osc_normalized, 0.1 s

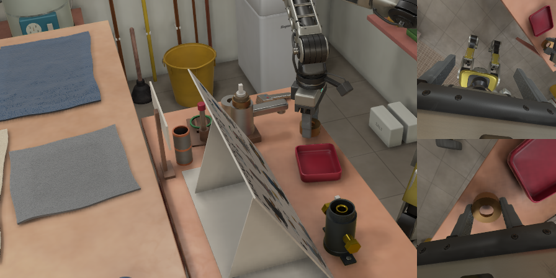R 310 -315 29, 0 0 -100, 94 34 0, 48. L 278 17 364, 0 0 -100, 0 -100 0, 110. Base. Camera 1273 350 855, -55 -59 -59, -69 72 -8

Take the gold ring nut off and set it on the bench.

[0.001, 0.003, -0.026, 0.000, 0.000, 0.000, 0.31, 0.000, 0.000, 0.000, 0.000, 0.000, 0.000, -1.00, 0.000, 0.000, 0.000]
